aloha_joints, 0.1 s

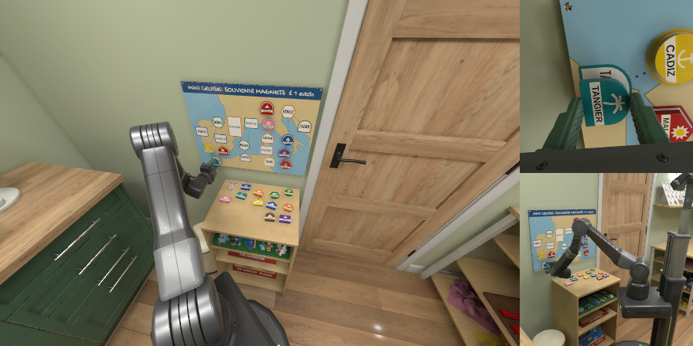R joints 17 65 77 41 -56 -113, 682 -370 140, 64 -77 -6, 4 -5 100, 47. Torso joints 451. Base. Head -40 40. Camera -102 -56 743, 59 -49 -64, -64 -77 0
[0.299, 1.135, 1.352, 0.714, -0.976, -1.978, 0.42, 0.451, 0.000, 0.000, 0.000, -0.699, 0.694]

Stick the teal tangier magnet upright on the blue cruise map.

[0.303, 1.201, 1.282, 0.673, -1.071, -1.958, 0.56, 0.451, 0.000, 0.000, 0.000, -0.698, 0.694]
